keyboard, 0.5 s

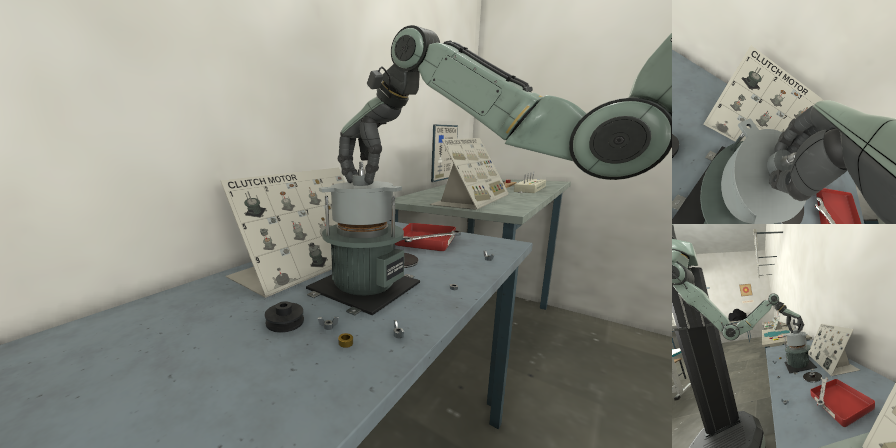R 53 66 711, -1 100 0, -66 -1 75, 28, tips 19 33 148, 30 78 150, 8 81 150, -13 52 67. Base. Camera 337, -1 24 97, 100 4 0

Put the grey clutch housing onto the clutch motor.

> f15 x15
